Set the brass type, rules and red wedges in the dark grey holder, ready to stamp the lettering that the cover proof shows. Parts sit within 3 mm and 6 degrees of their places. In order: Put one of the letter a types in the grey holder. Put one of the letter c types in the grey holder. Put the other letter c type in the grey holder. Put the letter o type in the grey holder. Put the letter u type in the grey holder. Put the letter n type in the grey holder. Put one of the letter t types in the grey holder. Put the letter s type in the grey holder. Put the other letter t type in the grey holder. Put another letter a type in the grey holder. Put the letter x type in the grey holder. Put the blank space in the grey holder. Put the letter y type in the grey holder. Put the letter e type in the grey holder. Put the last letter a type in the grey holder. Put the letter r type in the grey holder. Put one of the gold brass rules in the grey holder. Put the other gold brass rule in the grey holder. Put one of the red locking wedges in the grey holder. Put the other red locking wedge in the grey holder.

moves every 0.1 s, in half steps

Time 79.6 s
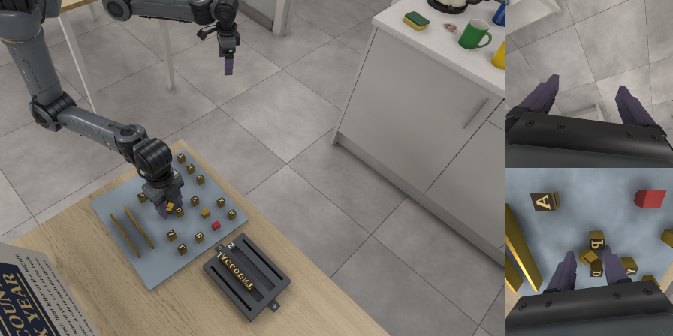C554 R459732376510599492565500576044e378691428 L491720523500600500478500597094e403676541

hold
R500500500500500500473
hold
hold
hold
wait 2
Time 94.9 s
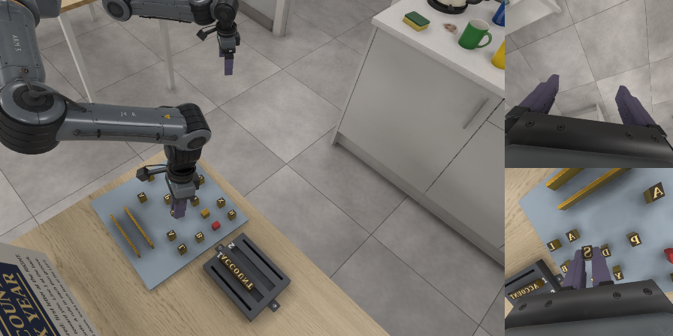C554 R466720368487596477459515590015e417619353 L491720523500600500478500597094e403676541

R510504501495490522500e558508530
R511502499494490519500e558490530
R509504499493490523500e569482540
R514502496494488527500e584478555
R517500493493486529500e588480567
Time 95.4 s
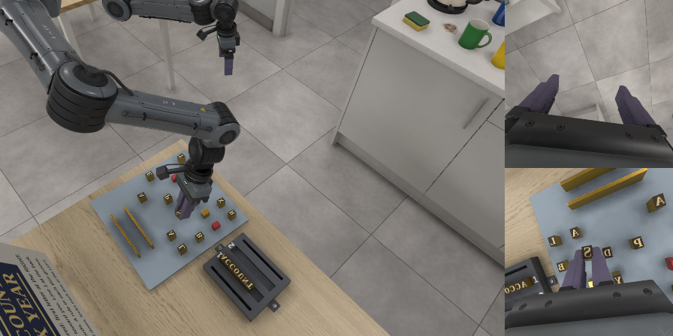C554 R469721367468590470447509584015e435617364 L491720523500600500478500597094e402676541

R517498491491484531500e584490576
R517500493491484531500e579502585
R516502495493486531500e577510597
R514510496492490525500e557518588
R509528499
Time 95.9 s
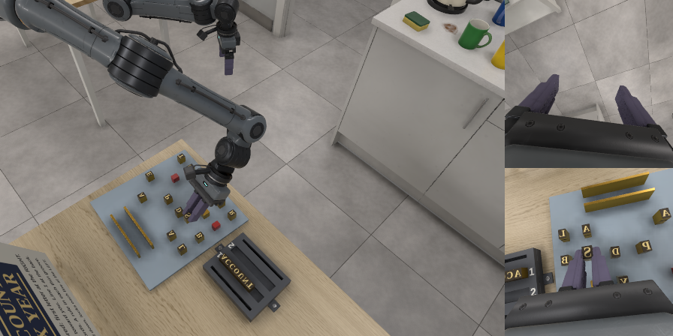C554 R473722365451577459436500577015e455617387 L491720523500600500478500597094e403676541

R501540498499498502500
R497538497
R500530500
R501524502
R499514502
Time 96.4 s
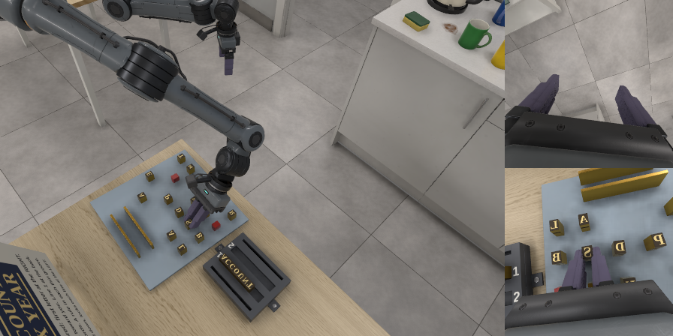C554 R473731365451577459436500577015e457625393 L491720523500600500478500597094e403676541

hold
R501502498
hold
hold
R500500500
hold
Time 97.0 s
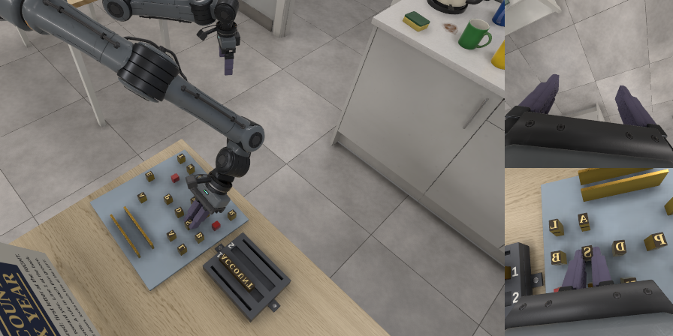C554 R473731365451577459436500577015e457626393 L491720523500600500478500597094e403676541

hold
hold
R500500500500500500513
hold
hold
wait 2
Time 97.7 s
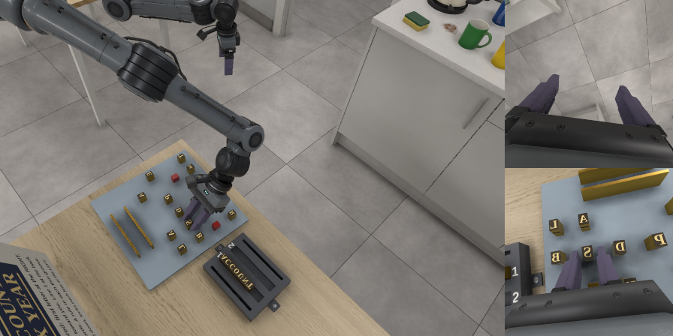C554 R473731365451577459436500576028e457625393 L491720523500600500478500597094e403676541

hold
R500494500
R500482500
R501468498
R501454498
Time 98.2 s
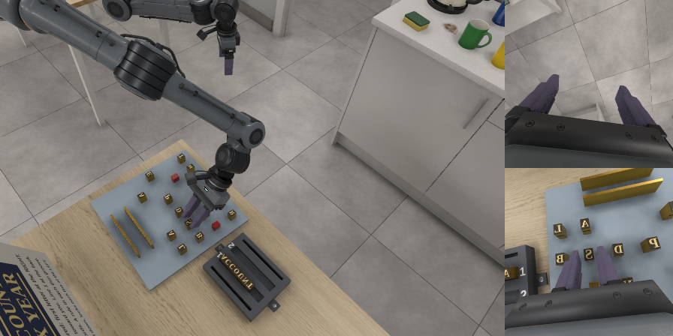C554 R473726365451577459436500576028e456622391 L491720523500600500478500597094e403676541

R498456499499502496500
R493476502498510485500
R490494505497518474500
R490500505499520468500
R490500505499520468500
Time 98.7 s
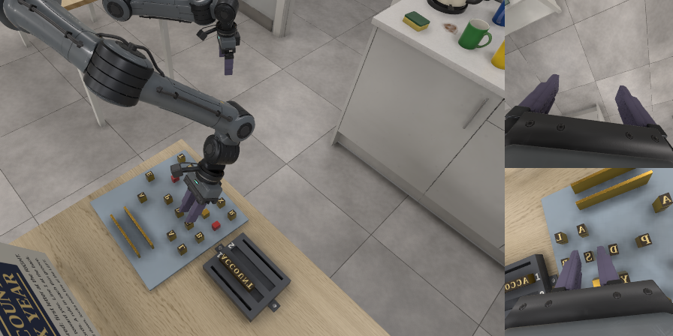C554 R471721366463585463447513584028e449613377 L491720523500600500478500597094e403676541

R490498505499520470500
R490498505499520470500
R491500503497520468500
R491500503497520468508
R491498503499518470500
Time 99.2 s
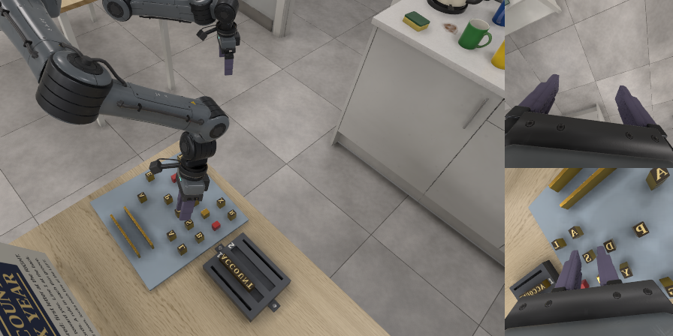C554 R469721367481592466468526591028e434610363 L491720523500600500478500597094e403676541

R491498503499518470500
R493498504499520468500
R493498504499520468500
R491496501499520470500
R491496501499518470500
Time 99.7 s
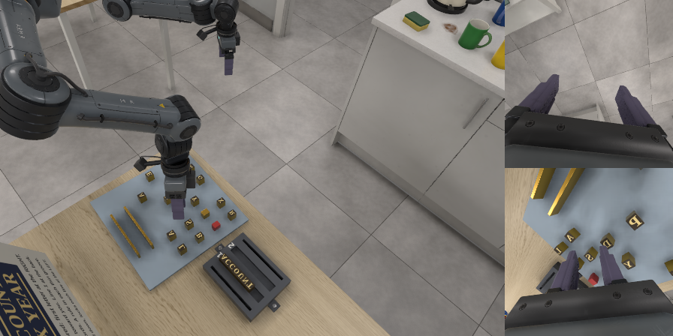C554 R466720368504594467497533594036e420610354 L491720523500600500478500597094e403676541

R491496503499518468500
R491496503497520468500
R491496501497520470500
R491496501499518470500
R489496501499518468500
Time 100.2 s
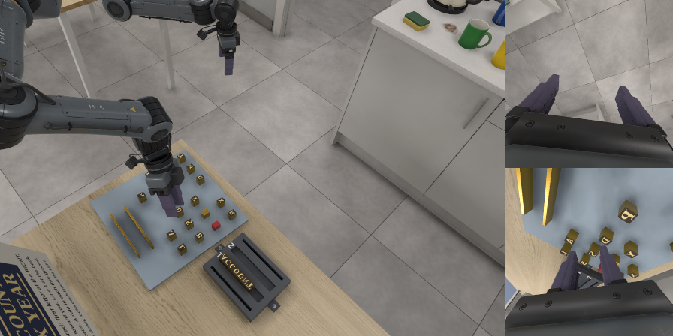C554 R464719369523590463521532592036e408611349 L491720523500600500478500597094e403676541

R489496501497520468500
R491494501497520470500
R491492501499518470500
R489494501499518468500e475494494
R489494501499518468500
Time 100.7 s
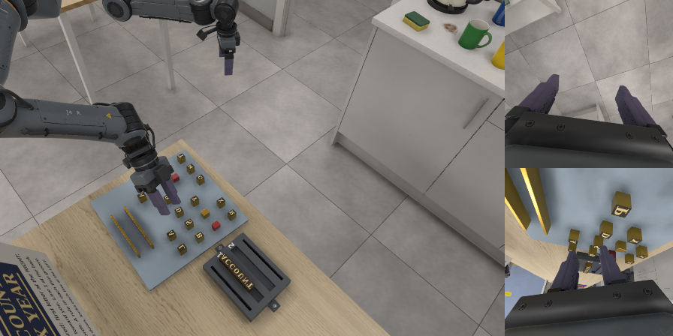C554 R462717369541580455547524585036e400611347 L491720523500600500478500597094e403676541

R491494501499518470500
R493492502498516472500
R493494502498512479500
R495496503499510483500
R499496502500508485500
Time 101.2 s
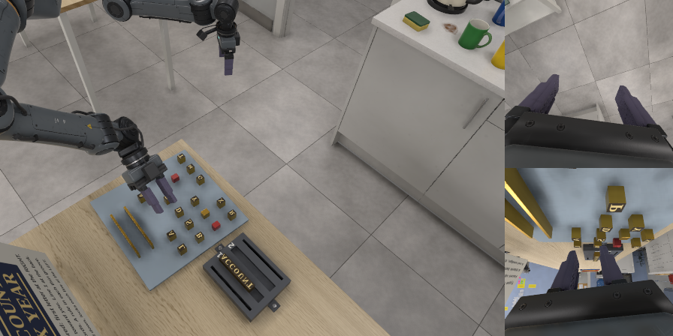C554 R459716369551568447563512577036e399611347 L491720523500600500478500597094e403676541

R499496502500508485500
R499496502498508485500
R498498499498508487500
R501498498500506487500e542548519
R501496496499506489500
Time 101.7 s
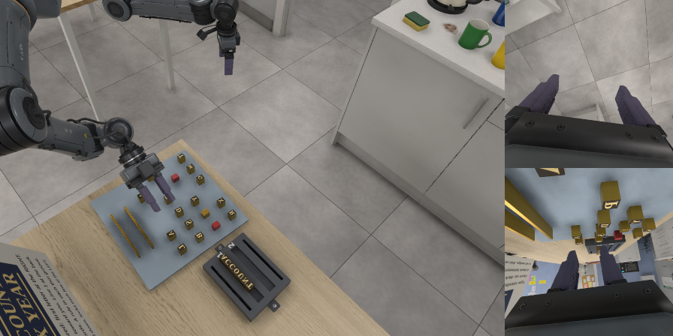C554 R457715369555562444569504572036e408618350 L491720523500600500478500597094e403676541

R497498495498506493500
hold
hold
R503500497499500498500e499514502
Re492516500
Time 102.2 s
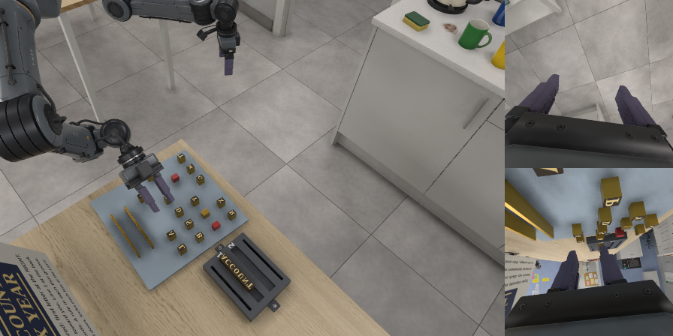C554 R457715369555560442571503571036e412624352 L491720523500600500478500597094e403676541

hold
Re490506497
hold
Re489506496
hold
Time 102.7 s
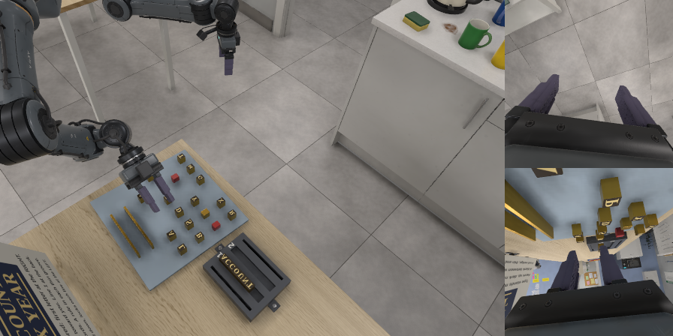C554 R457715369555560442571503571036e410627352 L491720523500600500478500597094e403676541

Re487506496
hold
Re482510497
hold
Re486508498
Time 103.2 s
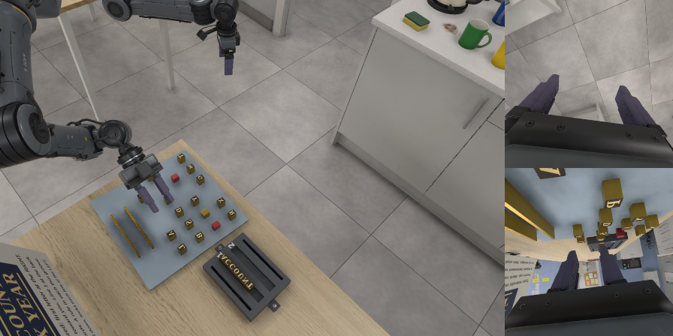C554 R457715369555560442571503571036e406628351 L491720523500600500478500597094e403676541

Re484508497
Re482508497
Re484510499
Re484510499
Re482510499
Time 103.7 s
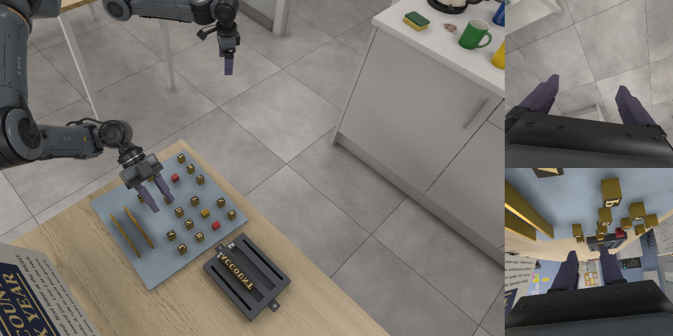C554 R457715369556560442571503571036e401631351 L491720523500600500478500597094e403676541

Re482510499
Re482510499
Re479510500
Re475512501
R500500500e473514500
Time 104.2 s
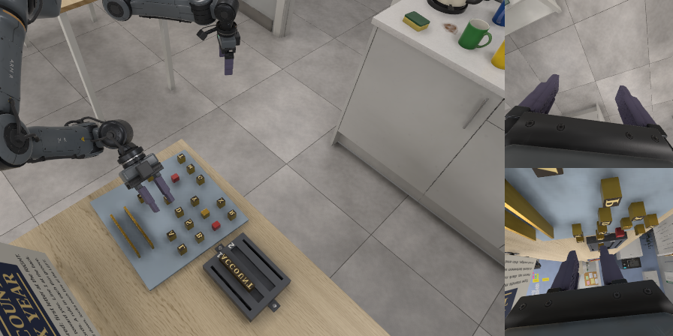C554 R457715369555560442571503571036e396634351 L491720523500600500478500597094e403676541

Re472516502
Re470516501
Re465518504
Re461520505
Re456524507
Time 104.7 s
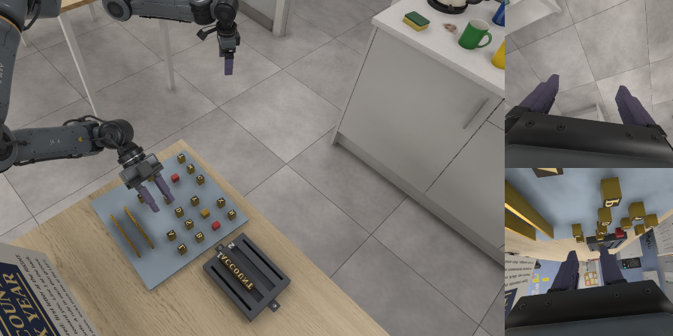C554 R457715369555560442571503571036e387638351 L491720523500600500478500597094e403676541

Re453526511
Re450528514
Re446532519
Re442534524
Re443536529
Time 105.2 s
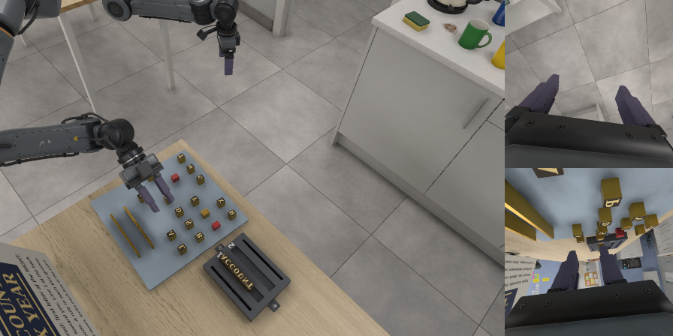C554 R457715369555560442571503570036e372647356 L491720523500600500478500597094e403676541

Re444538533
Re443538537
R509504499506500502500e458522527
R525510495512502508500e474504511
R533512489515502513500e467516526
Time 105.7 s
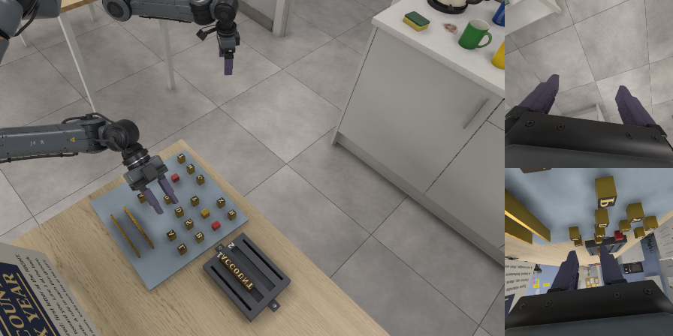C554 R461716368552565445571502570036e360654363 L491720523500600500478500597094e403677541

R534514485516504515500e453556565
R529516486518504518500e461596607
R531516488519504518500e492616636
R535518488519504518500e536614643
R540520487521504519500e575596630
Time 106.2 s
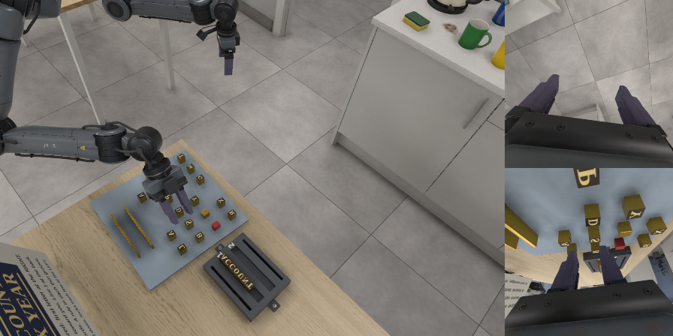C554 R470721364537581455574503567036e357678391 L491720523500600500478500597094e403676541

R540520487521504519500
R530514492517502513500
hold
hold
hold
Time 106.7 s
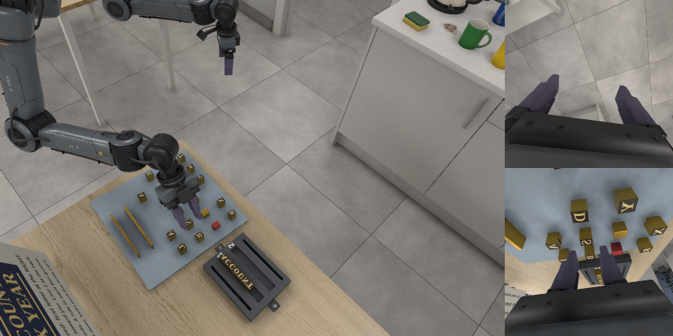C554 R475723362530588463575502566036e372688406 L491720523500600500478500597094e403676541

hold
hold
R502500501
hold
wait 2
R500506500
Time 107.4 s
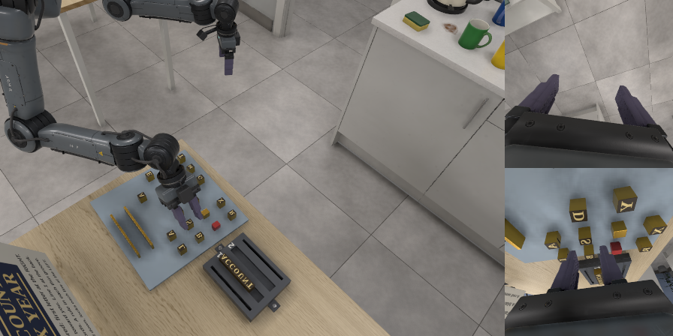C554 R475723362530588463575502566036e372687406 L491720523500600500478500597094e403676541

R501514498499502498500
R499518498499504496500
R496516499499504496500
R498510501
hold
